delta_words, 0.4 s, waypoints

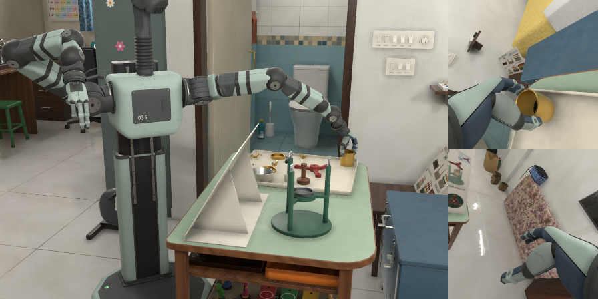R -408 336 1393, 1 100 -1, 32 -1 -95, 74, tips 13 -4 105, 20 83 105, 5 83 105, -8 34 55. L 524 618 2002, -1 100 -1, -83 -1 -55, 51, tips 13 -7 105, 20 -70 105, 5 -71 105, -8 -34 53. Base. Camera 678, 0 29 96, 100 0 0

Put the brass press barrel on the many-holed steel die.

R right 0 tipaway 0 L left 1 up 9 near 2 close 15t501479497i499511499m500510498r500500497 B500501500
